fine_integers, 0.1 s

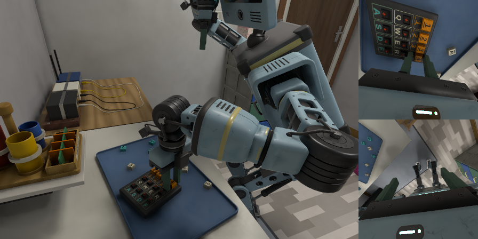R 364 36 326, 0 0 -100, 0 -100 0, 110. L 409 509 38, -1 1 -100, -59 -80 -1, 28. Base. Camera 341 932 467, 11 -87 -48, -99 -14 2
36352,3625,32558,31412,-18,2,11000,40886,50904,3801,-29722,9796,156,2843,0,0,0

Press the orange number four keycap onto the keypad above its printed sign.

36364,3641,32541,31410,-14,3,11000,40893,50913,3806,-29741,9765,152,3337,-30,12,3
